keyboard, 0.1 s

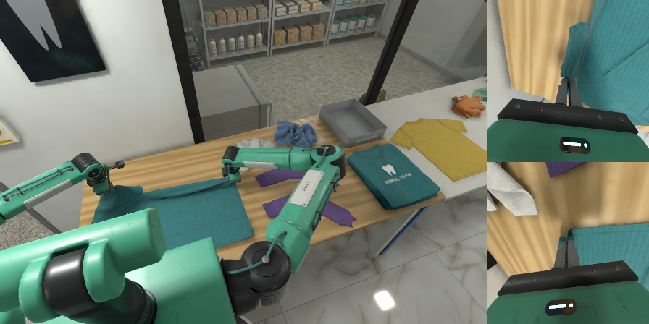R -75 931 731, -7 97 22, 31 24 -92, 3. L -568 844 624, -8 97 24, 30 25 -92, 4. Base. Camera 990, -2 74 67, 100 2 0

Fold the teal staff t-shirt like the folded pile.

R> d1 r1 s3 i1 x2 L> d3 r2 s10 i1 z2
